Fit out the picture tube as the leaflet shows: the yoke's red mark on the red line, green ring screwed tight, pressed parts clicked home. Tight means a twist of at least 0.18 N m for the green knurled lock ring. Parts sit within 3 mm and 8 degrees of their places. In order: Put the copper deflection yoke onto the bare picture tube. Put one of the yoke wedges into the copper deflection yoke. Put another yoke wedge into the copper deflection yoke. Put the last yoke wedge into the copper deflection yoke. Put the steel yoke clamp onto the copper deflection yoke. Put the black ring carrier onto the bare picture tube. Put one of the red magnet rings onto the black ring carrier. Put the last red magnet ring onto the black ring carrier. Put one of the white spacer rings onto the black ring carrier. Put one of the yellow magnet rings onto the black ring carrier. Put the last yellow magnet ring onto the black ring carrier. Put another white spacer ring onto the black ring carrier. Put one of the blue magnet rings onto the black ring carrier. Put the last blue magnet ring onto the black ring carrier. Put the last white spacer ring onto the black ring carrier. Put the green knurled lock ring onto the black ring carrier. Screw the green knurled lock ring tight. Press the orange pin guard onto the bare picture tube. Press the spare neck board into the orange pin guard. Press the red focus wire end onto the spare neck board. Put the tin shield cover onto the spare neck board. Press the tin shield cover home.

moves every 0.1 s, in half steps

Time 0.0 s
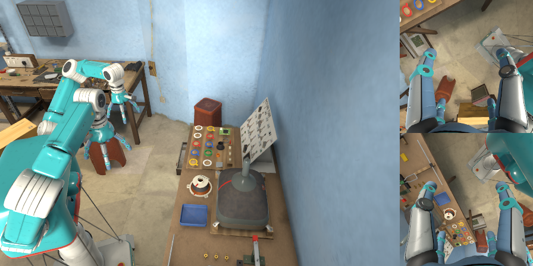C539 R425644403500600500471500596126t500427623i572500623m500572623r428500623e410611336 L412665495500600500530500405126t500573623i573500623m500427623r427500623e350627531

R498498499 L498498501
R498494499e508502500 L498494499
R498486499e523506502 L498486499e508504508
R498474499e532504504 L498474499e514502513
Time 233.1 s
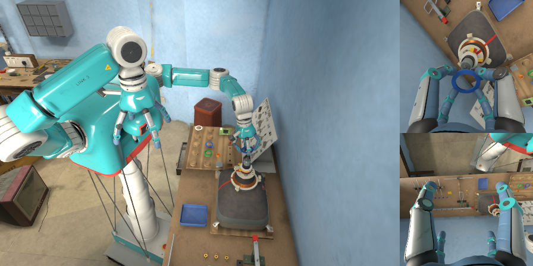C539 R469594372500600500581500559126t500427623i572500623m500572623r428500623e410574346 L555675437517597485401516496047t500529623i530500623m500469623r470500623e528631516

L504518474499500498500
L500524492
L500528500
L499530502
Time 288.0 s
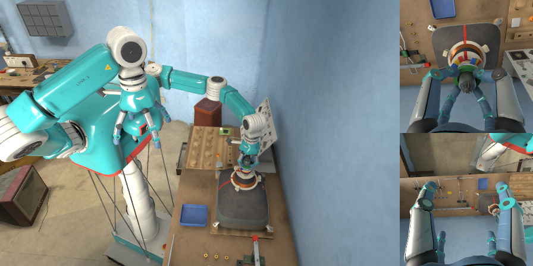C539 R469594372500600500581500559126t500427623i572500623m500572623r428500623e410574346 L556689434500600499443500582036t500525621i526500622m500476622r473500622e524634499

Lt500512502i512500501m500487501r489500501
Lt500513502i513500502m500486502r488500502
Lt500506501i507500501m500493501r493500501
Lt500501500i502500500m500498500r498500500
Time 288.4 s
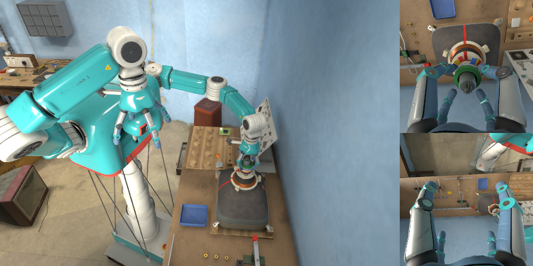C539 R469594372500600500581500559126t500427623i572500623m500572623r428500623e410574346 L556689434500600500443500582061t500538623i537500623m500463623r463500623e524634499

L499498502500490500500r501500500
L499500502502448499500i499500500m500501500
L497500503502408499500t500499500
L496500501500390500500
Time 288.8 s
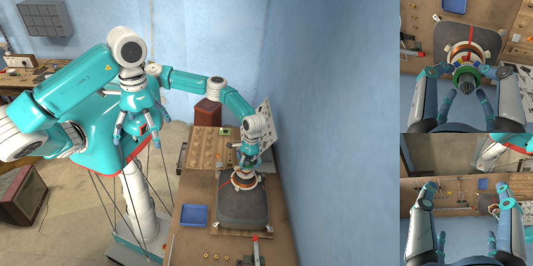C539 R469594372500600500581500559126t500427623i572500623m500572623r428500623e410574346 L556690434500600500417499556060t500537623i536500623m500464623r464500623e524635499

L499498502500384500500
L499498502500382500500
L499496502502384499500
L498498501502384499500
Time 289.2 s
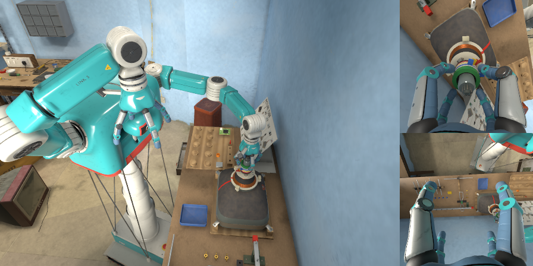C539 R469594372500600500581500559126t500427623i572500623m500572623r428500623e410574346 L556690435499600500404499471059t500536623i536500623m500464623r464500623e524635500

L498498501502382499500
L498498501500382500500
L498496501500384500500
L499496502502382499500
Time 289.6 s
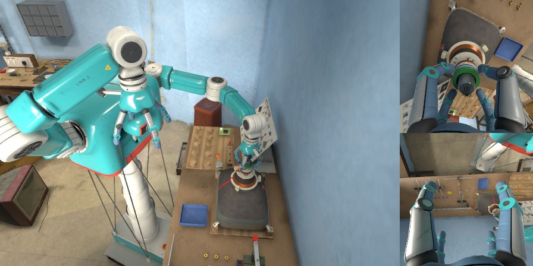C539 R469594372500600500581500559126t500427623i572500623m500572623r428500623e410574346 L556690434499600500462499407059t500536623i536500623m500464623r464500623e524635500

L497498503502382499500
L496498501501384498500
L498496501502384499500e498510501
L498496501502382499500
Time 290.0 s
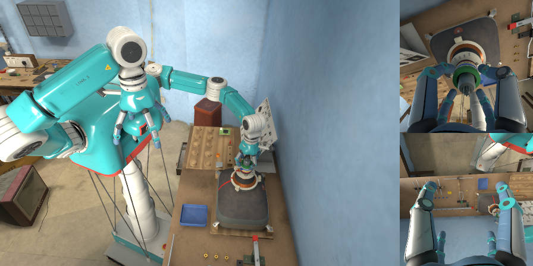C539 R469594372500600500581500559126t500427623i572500623m500572623r428500623e410574346 L556690434499600500548500412059t500536623i536500623m500464623r464500623e524636500

L498498501502382499500
L498496499501384498500
L498496501502384499500
L498498501500382500500
